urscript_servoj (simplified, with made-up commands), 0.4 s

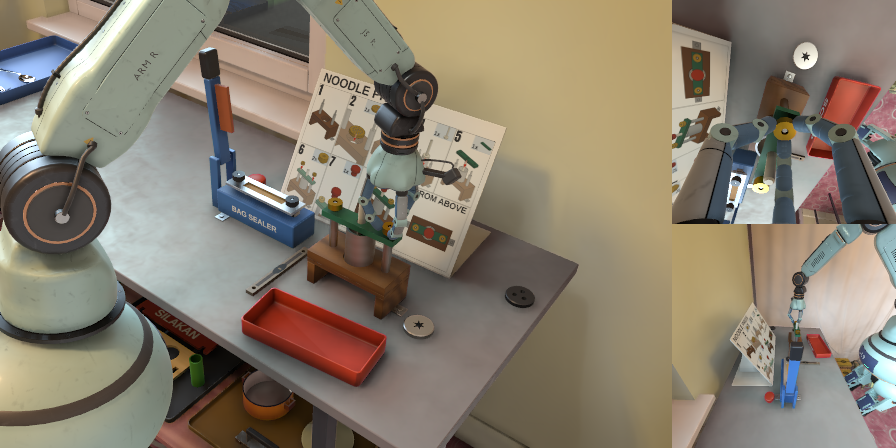R joints 25 29 102 5 42 163, 438 -208 913, -1 0 -100, -98 19 1, 21, tips 0 -18 146, 17 10 146, -15 9 147. Torso joints 273. Base. Camera -400 -683 1586, 67 47 -58, 60 -80 5
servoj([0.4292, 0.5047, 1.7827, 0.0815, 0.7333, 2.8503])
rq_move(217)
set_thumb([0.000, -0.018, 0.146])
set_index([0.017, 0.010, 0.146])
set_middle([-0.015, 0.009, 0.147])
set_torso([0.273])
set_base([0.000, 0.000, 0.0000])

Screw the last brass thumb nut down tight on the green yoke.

servoj([0.4284, 0.4958, 1.7818, 0.0778, 0.7386, 2.1447])
rq_move(205)
set_thumb([0.000, -0.021, 0.145])
set_index([0.019, 0.012, 0.146])
set_middle([-0.018, 0.010, 0.146])
set_base([0.000, 0.000, -0.0001])
